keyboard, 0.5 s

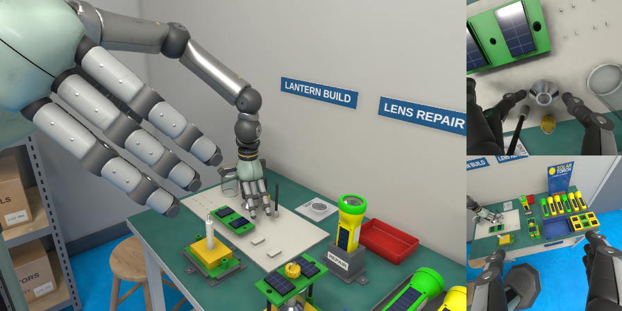R -74 103 273, 58 73 35, 48 3 -88, 126, tips 0 -75 145, 23 74 147, 0 74 147, -23 74 147. L 36 558 911, 1 100 -1, -30 2 95, 58, tips 0 39 145, 23 -102 129, 0 -37 146, -23 -103 129. Base. Camera 587, -1 41 91, 100 2 0

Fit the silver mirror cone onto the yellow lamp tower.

L> f2
